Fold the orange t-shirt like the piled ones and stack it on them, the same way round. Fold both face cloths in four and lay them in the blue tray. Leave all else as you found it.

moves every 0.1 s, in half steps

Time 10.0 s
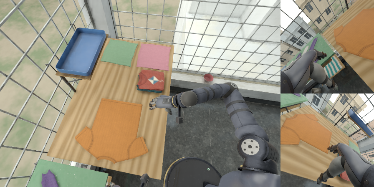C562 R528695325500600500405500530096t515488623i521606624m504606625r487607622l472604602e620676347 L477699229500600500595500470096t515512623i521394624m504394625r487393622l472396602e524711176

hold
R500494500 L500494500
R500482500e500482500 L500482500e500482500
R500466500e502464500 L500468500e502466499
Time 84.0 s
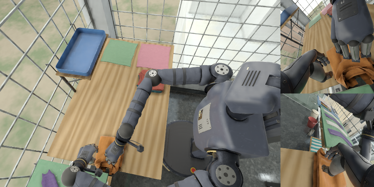C562 R468713265496600495437493422026t515526624i521567625m504567625r487568621l472570609e516662361 L435713267500600494494494400026t515474624i521433625m504433625r488432622l473430609e502671215

R509490521503526497500 L499488520504508499500
R509492523503528497500 L500490523502508499500
R508494527503530497500 L501492527502508500500
R510494527503530497500 L501492529504508501500
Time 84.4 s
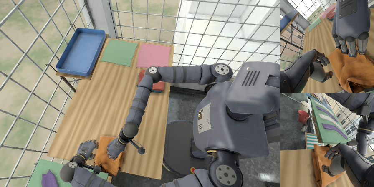C562 R470711270497600497422496437026t515526624i521567625m504567625r487568621l472570609e516660363 L435711273500600496488496401026t515474624i521433625m504433625r488432622l473430609e500670219

R510494527503530497500 L501492529504508499500
R508494525502532499500 L503492530502510499500
R508496525502532499500 L505492530502510500500
R510496525503532497500 L505494530502510500500
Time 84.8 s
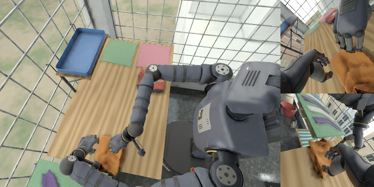C562 R471710276498600499410498457026t515526624i521567625m504567625r487568621l472570609e517658365 L436709279500600499481499402026t515474624i521433625m504433625r488432622l473430609e498669224

R510496525501532496500 L503496528502508499500
R509496523500530498500 L503496528502508499500
R507498522502530499500 L506496526502508500500
R505498520500530498500 L506498524500508500500
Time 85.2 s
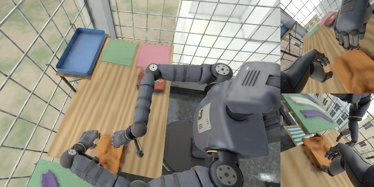C562 R473709281500600500402500480026t515526624i521567625m504567625r487568621l472570609e516658366 L437708285500600500475500403026t515474624i521433625m504433625r488432622l473430609e497669229

R506500518500528500500 L507498520500508500500
R506500516502528500500 L508500518500506500500
R506500516502528500500 L506500518500506500500
R502500515500528500500e499494489 L506500518500506500500
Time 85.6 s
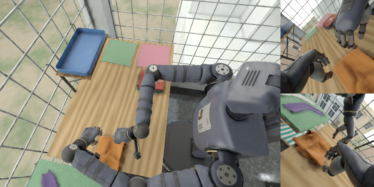C562 R474709285499600500400499502026t515526624i521567625m504567625r487568621l472570609e516658364 L438708289500600500470500405026t515474624i521433625m504433625r488432622l473430609e496669232

R502502517500526498500 L506498518500506500500
R499500518500526498500 L506500518500506500500
R500500516500526500500 L506502518500506500500
R498500516500528500500 L506502518500508500500
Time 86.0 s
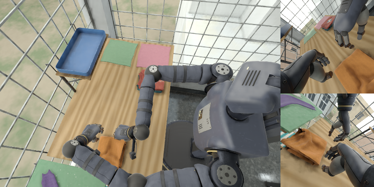C562 R474709289500600500402500522026t515526624i521567625m504567625r487568621l472570609e516658363 L439708293500600500465500406026t515474624i521433625m504433625r488432622l473430609e496669235

R498500516500528500500 L508500518500508500500
R498502516500526500500 L506500516500506500500
R496502515500526500500 L506502516500506500500
R494502515500526500500e499498487 L506502516500506500500
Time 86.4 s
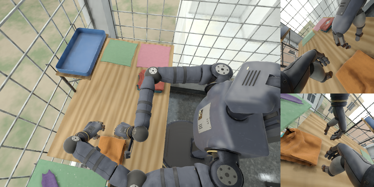C562 R474710292500600500409500541026t515526624i521567625m504567625r487568621l472570609e516659361 L441709297500600500460500408026t515474624i521433625m504433625r488432622l473430609e495668239

R494502515500526500500e498484485 L506504516500504500500
R494502515502526500500 L507504514500504500500e499496506
R492502515502526499500 L507504514500506500500
R493502513500526498500 L507504514500506500500
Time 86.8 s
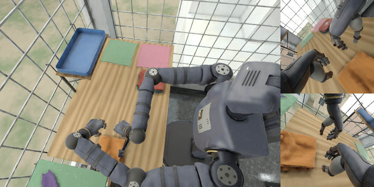C562 R472710296500600500420500561026t515526624i521567625m504567625r487568621l472570609e516658357 L442710301500600500456500410026t515474624i521433625m504433625r488432622l473430609e495668242

R493504513500526500500 L509508515500506500500
R493504513500526500500 L507506512500504500500
R491504512500524500500 L505506512500504500500
R494502507500514500500 L504504507
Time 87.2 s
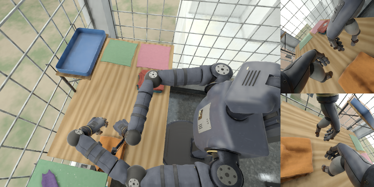C562 R470711298500600500432500573026t515526624i521567625m504567625r487568621l472570609e516659355 L443711303500600500454500411026t515474624i521433625m504433625r488432622l473430609e495668243

hold
hold
hold
hold
R503500497500488500500t500496500i500505500m500504500r500505500l500505500 L497498497500498500500t500504500i500496500m500495500r500496500l500496500
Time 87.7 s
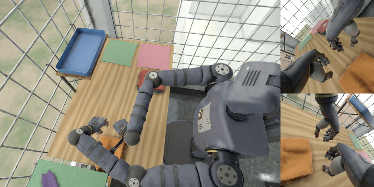C562 R470711298500600500433500574026t515526624i521567625m504567625r487568621l472570609e516659355 L444711303500600500453500412026t515474624i521433625m504433625r488432622l473430609e495669243

R506500493500478500500t500494500i500506500m500506500r500506500l500506500 L496498493500496500500t500506500i500494500m500494500r500494500l500494500
R506500491500474502500t500495500 L494496492500494502500
R506500491500472502500 L494498492500494502500
R506500491502472500500 L494498490500494500500
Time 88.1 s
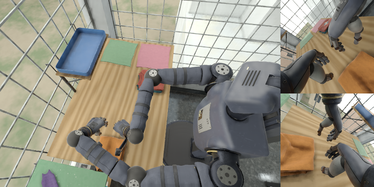C562 R471711297499600500420499561037t515521624i521573625m504573625r487574621l472576609e516659358 L442711302500600500457500410037t515479624i521427625m504427625r487426622l472424609e495668242

R504500493502472500500 L496498491500494500500
R504500493500472500500e501492521 L496498493500494500500
R506498493500474500500e501488521 L496498493498494500500
R506498493500474502500e501496519 L496498493498494500500
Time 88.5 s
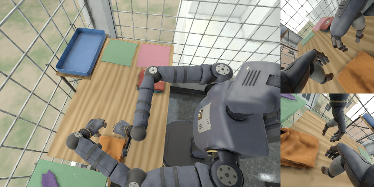C562 R472711295499600501410499543038t515521624i521573625m504573625r487574621l472576609e516657362 L441710300500600499461499408038t515480624i521427625m504427625r487426622l472424609e495669240

R504500493500472502500e503514521 L498498493500494502500
R502502490500472500500e503522519 L498500493500494502500
R502502492500474500500 L498502491498494500500
R502498492500474502500 L496498493498494500500
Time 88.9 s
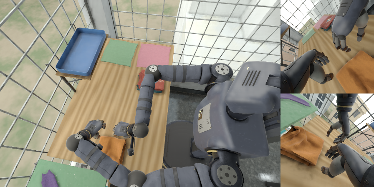C562 R473712293498600501403498523038t515521624i521573625m504573625r487574621l472576609e517660366 L441710298500600498465498406038t515480624i521427625m504427625r487426622l472424609e495669238

R501500494500472502500 L496498493500494500500
R503500495500472502500 L498498493500494502500
R501500494500474502500 L498500493498494501500
R500500494500474502500 L498500493498494500500
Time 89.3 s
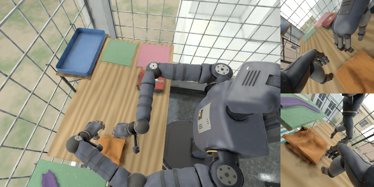C562 R473711292497600500400497503038t515521624i521573625m504573625r487574621l472576609e517660371 L440710297499600497469497405038t515480624i521427625m504427625r487426622l472424609e496669236

R500502494500472502500 L498500493500494500500
R499502496500472502500 L500500494500494500500
R499502496500472502500 L500500494498494501500
R500502494500470502500 L498502493498494501500
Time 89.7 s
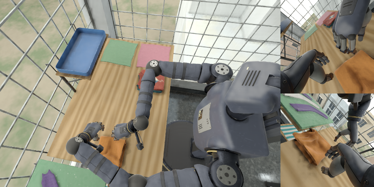C562 R473712290496600499402496482038t515521624i521573625m504573625r487574621l472576609e518660375 L439710295499600496474496404038t515480624i521427625m504427625r487426622l472424609e496669234

R498502493500470502500 L498504493498492500500
R498504493500470502500e504494517 L500504494498492500500
R495504495498470501500 L502504492498492501500
R495504495498468501500 L502506492498494501500
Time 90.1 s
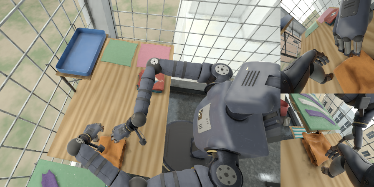C562 R472713289495600498409494460038t515521624i521573625m504573625r487574621l472576609e519660378 L439711294499600495480495402038t515480624i521427625m504427625r487426622l472424609e497670231

R498506493497468503500 L500506492498494500500
R497506495499470504500 L500508494496494499500
R497508497500472502500 L501508494496494501500
R497508495498472501500 L501508494498494501500
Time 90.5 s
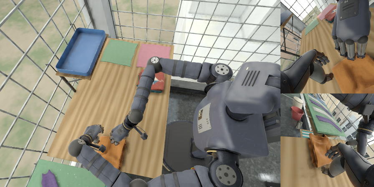C562 R471714288493600496421492440038t515521624i521573625m504573625r487574621l472576609e520661381 L439713292499600492484492402038t515480624i521427625m504427625r487426622l472424609e497671229

R497508495498474501500 L501510494498494501500
R497508497498476501500 L501510494498494500500
R499510498498478501500 L501510496498496500500
R498510500498482501500e500500500 L500510498498496500500
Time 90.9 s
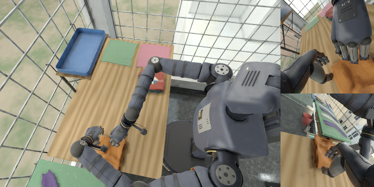C562 R471716287493600493433490426038t515521624i521573625m504573625r487574621l472576609e520663382 L439715291499600491488491401038t515480624i521427625m504427625r487426622l472424609e498672228

R498510500498484501500 L502510499
R496510499498486501500 L502512499500498502500
R499512498500486502500 L500516498498498501500
R499514498500486502500 L500518498
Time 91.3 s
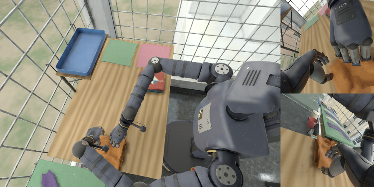C562 R470718286493599491443489419038t515521624i521573625m504573625r487574621l472576609e521663382 L440718290499599489490489401038t515480624i521427625m504427625r487426622l472424609e498673227

R498516500498488501500 L502518500498498500500
R500518500498490500500 L502520500
R498518500500492500500 L502520500
R500518500 L500520498
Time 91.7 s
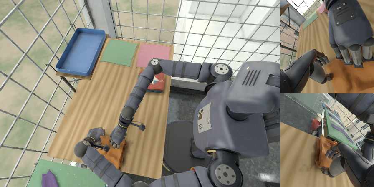C562 R470722286494599490449488415038t515521624i521573625m504573625r487574621l472576609e521666382 L440722290499599488491488401038t515480624i521427625m504427625r487426622l472424609e499675227

R500518500500498500500 L500518498
R500516500 L500518500
R500516500 L501516502
R500516500 L500516500
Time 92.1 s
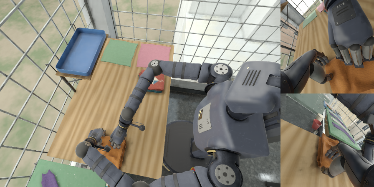C562 R470726286494599490450488414037t515521624i521573625m504573625r487574621l472576609e521669381 L440726290499599488491488401038t515480624i521427625m504427625r487426622l472424609e499677228

R500516500 L500516500
R502516500 L500516500
R502516500 L500514500
L500510500
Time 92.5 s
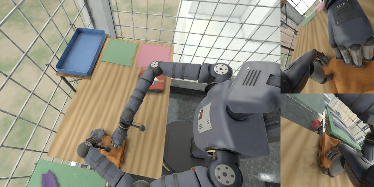C562 R470729286493599489450488414037t515521624i521573625m504573625r487574621l472576609e522671381 L440729290499599489491488401038t515480624i521427625m504427625r487426622l472424609e500678228

R500508500 L500508498
hold
hold
Rt500504500i500496500m500497501r500496500l500496500 Lt500495500i500503500m500504500r500504500l500505500
Rt500505500i500495500m500496501l500495500 Lt500494500i500504500m500505500r500505500l500506500
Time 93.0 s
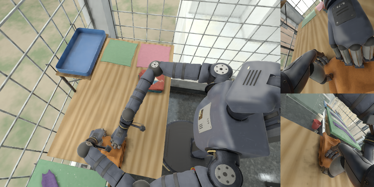C562 R470729286493599489450487414036t515521624i521572625m504573625r487573621l472575609e522671381 L440729290499599488491488401038t515480624i521427625m504427625r487427622l472425609e500678228

Rt500505500r500495500l500495500 Lm500505500r500505500
Rt500504500i500495500m500495500r500495500l500495500 Lt500494500i500504500m500505500r500505500l500505500
Rt500504500i500495500m500495500l500495500 Li500504500m500506500r500505500l500505500
Rt500504500i500494500m500495500r500496500l500495500 Lt501499500m500506500r500505500l500505500
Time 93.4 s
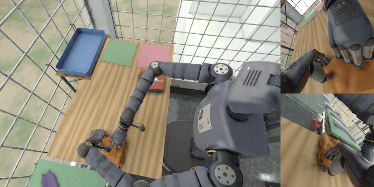C562 R470729285493599489450487414027t515526624i521568626m504569625r487567621l472568609e522671381 L440729290499599488491488401030t514478625i521432625m504433626r488433622l472432609e500678228

Rt500504500i500494500m500495500r500495500l500495500 Li500504500m500506499r500505500l500505500
Rt500504500i500493500m500495500l500495500 Li500504500m500506499r500505500l500505500
Rt500504500i500492499m501495500r500495500l500494500 Li500504500m500506499r500505500l500505500
Rt500504500i500491499m501495500r500495500l500494500 Li500505500m500505500r500505500l500505500
